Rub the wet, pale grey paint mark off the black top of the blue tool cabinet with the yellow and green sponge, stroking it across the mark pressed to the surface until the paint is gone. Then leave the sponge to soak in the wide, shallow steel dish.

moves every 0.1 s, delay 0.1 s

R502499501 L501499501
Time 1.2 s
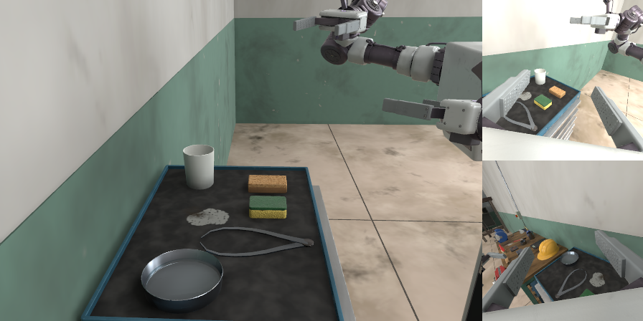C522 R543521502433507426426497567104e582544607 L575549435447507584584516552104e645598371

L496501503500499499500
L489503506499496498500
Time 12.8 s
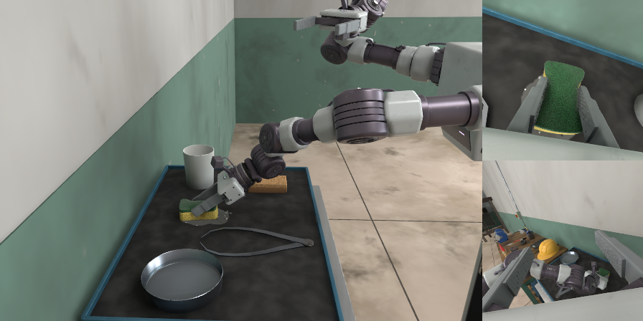C522 R543521503433507426426497567104e582544607 L466631483417556495495501600047e558557442

L519504505e500499498
L528504505e501496496
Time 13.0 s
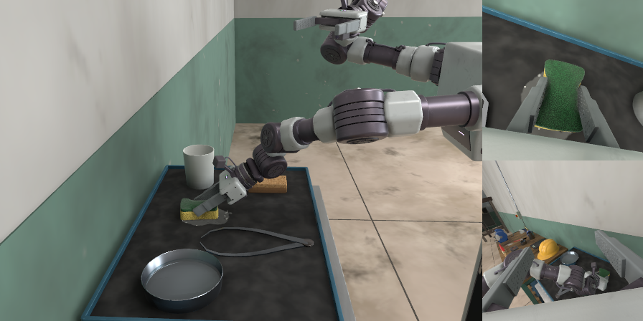C522 R543521503433507426426497567104e582544607 L468631484417556495495501600047e558557442

L534504504
L535504503
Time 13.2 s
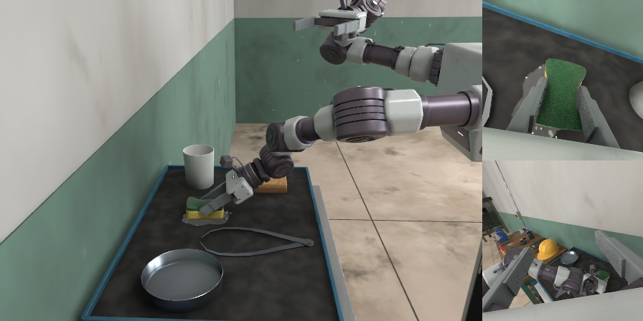C522 R542521503433507426426497567104e582544607 L473631485417556496495500600047e558555441

L529504502
L521504501
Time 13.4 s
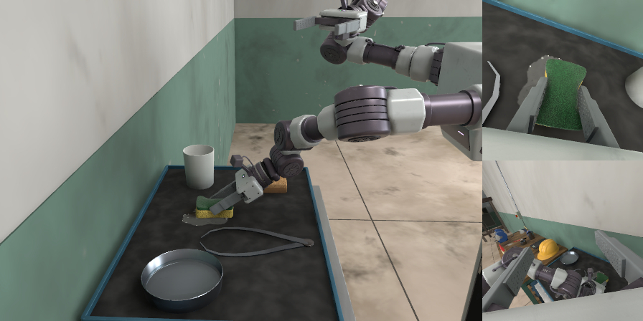C522 R543521503433507426426497567104e582544607 L479631485417556496495500600047e558555439

R500500499 L513504500
L507504500
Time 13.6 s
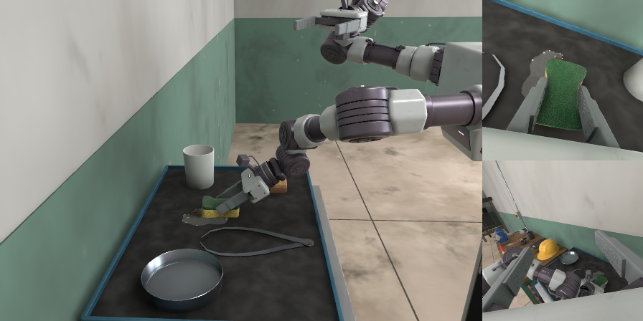C522 R543521503433507426426497567104e582544607 L482631486417556496495500600047e558555438

L500504500
L494504500
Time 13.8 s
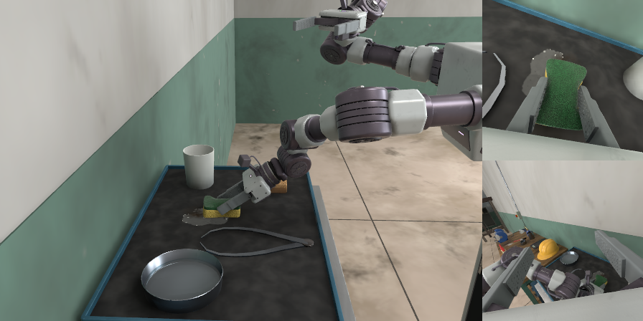C522 R542521503433507426426497567104e582544607 L482631486417556496495500600047e558555437

R502499499 L484504499
L474503497
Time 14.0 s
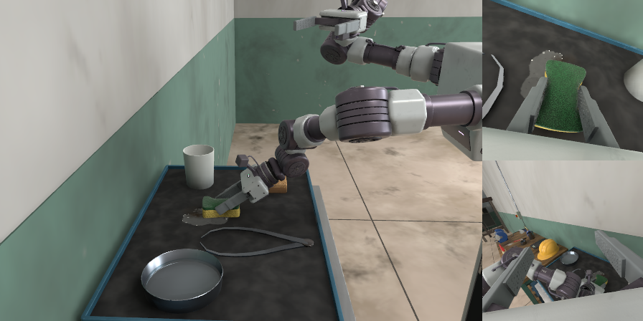C522 R543521503433507426426497567104e582544607 L481632486417556496495500600047e558555438

L467503496
L467504495
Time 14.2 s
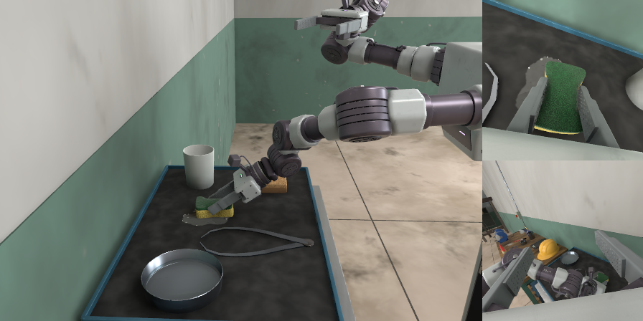C522 R543521503433507426426497567104e582544607 L475631485417556496495500600047e558555439

L474503495
L483503494
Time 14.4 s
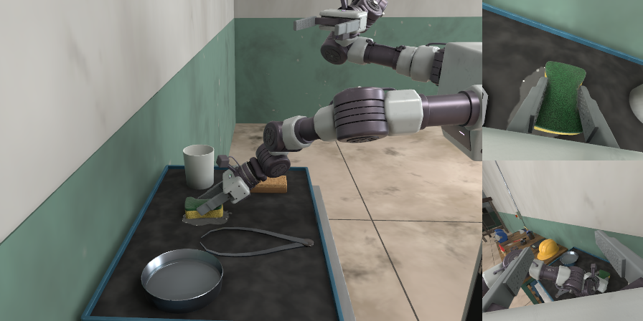C522 R543521503433507426426497567104e582544607 L468632485418556496495500600047e558556442

L492503494
L499504494
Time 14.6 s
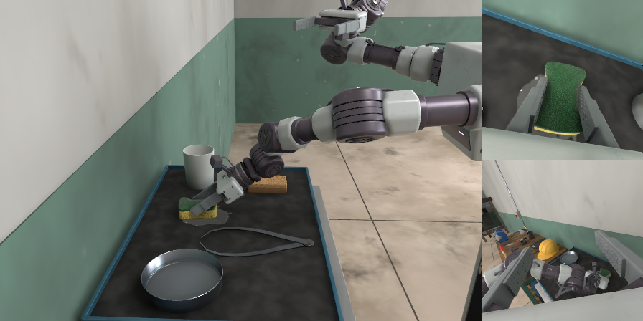C522 R543521503433507426426497567104e582544607 L465631484418556496495500600047e558557443

L506504494
L512504494
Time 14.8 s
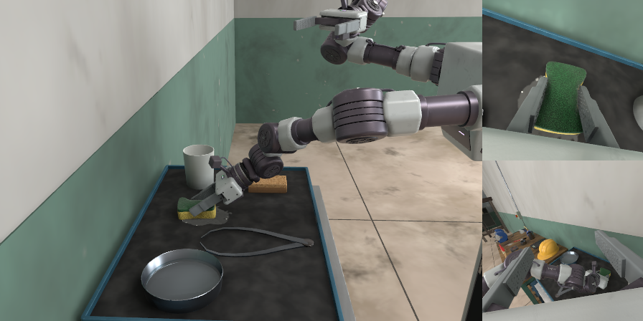C522 R543521503433507426426497567104e582544607 L465631483417556496496500600047e558557443

L522504494
L532504495e501496487
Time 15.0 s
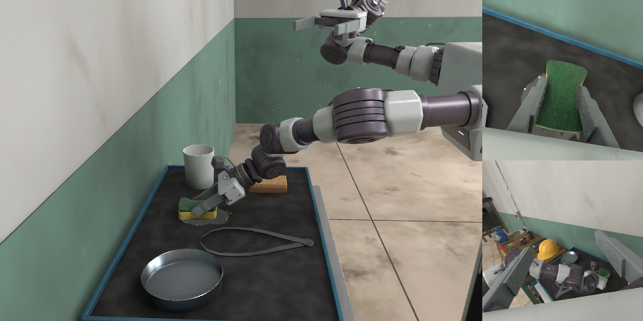C522 R542521503433507426426497567104e582544607 L467631483417556496496500600047e558556441

L538504496e501496487
L538504497e500498489
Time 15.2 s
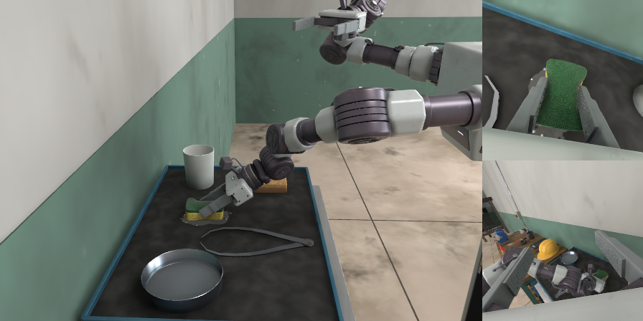C522 R542521503433507426426497567104e582544607 L473631482417556496495500600047e558555438

L531504497
L522504496
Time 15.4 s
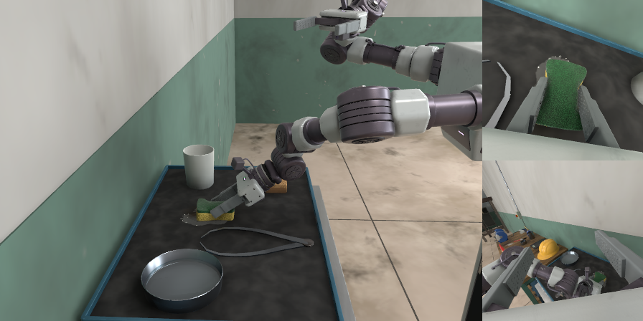C522 R543521503433507426426497567104e582544607 L480631481417556496495500600047e558554435

L512504496
L506504495
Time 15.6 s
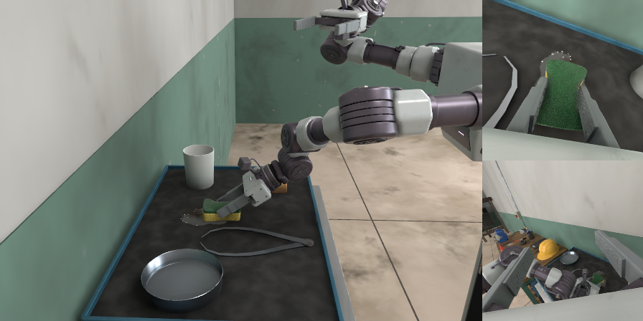C522 R543521503433507426426497567104e582544607 L483631481417556496495500600047e559554433

L499504494
L493504493
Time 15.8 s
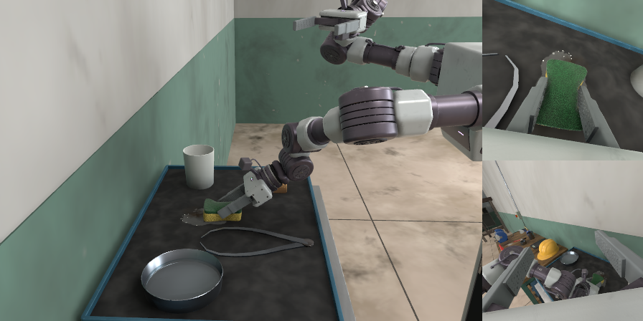C522 R543521503433507426426497567104e582544607 L483631481417556496496500600047e559554433

L483504492
L473504491
